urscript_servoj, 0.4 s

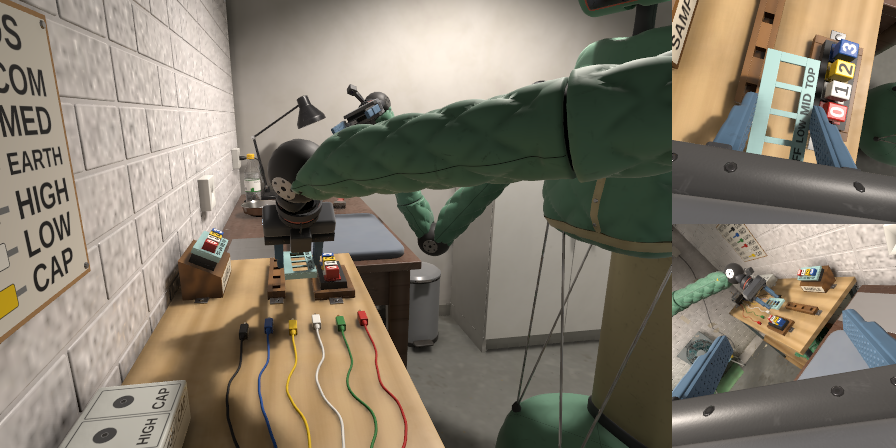R joints 19 29 34 131 -89 92 6, 583 -422 300, 64 73 -23, 63 -68 -38, 110. L joints 93 39 -101 93 -60 56 -54, 834 65 78, -6 -58 -81, -99 10 0, 52. Torso joints 573. Base. Camera 947 764 320, -25 -94 -25, -97 26 -2
servoj([0.3269, 0.5051, 0.5989, 2.2943, -1.5619, 1.6045, 0.1029]) # right
rq_move(0) # right
servoj([1.6185, 0.6870, -1.7664, 1.6189, -1.0524, 0.9731, -0.9397]) # left
rq_move(135) # left
set_torso([0.573])
set_base([0.000, 0.000, 0.0000])

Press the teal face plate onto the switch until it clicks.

servoj([0.3277, 0.5054, 0.5974, 2.2939, -1.5630, 1.6041, 0.1033]) # right
servoj([1.6246, 0.6790, -1.7884, 1.7668, -1.1284, 0.9019, -0.8138]) # left
rq_move(157) # left
set_base([0.000, 0.000, 0.0003])
